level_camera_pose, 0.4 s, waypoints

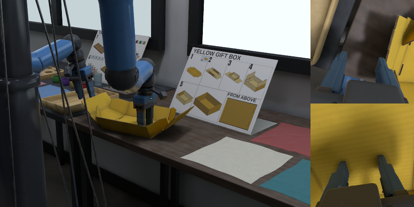R -35 538 1506, 0 100 0, 49 0 87, 51. L -281 463 1641, 21 97 8, 86 -14 -49, 50. Base. Camera 553, 0 29 96, 100 -1 0
R491635626500600500549500587051 L430616660521597508586486451050 B500500500

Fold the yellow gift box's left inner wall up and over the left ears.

R491637626500600500549500587051 L440609654521598508586486451050
